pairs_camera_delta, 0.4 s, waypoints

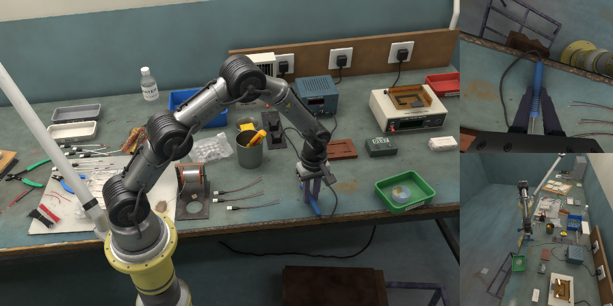R 231 128 1197, 7 73 68, -96 23 -15, 17. Camera 942, -7 -73 -68

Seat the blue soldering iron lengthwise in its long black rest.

position x=-1 y=-18 z=-10 rotation rx=+0.0 ry=+0.5 rz=+0.7 grip=-17
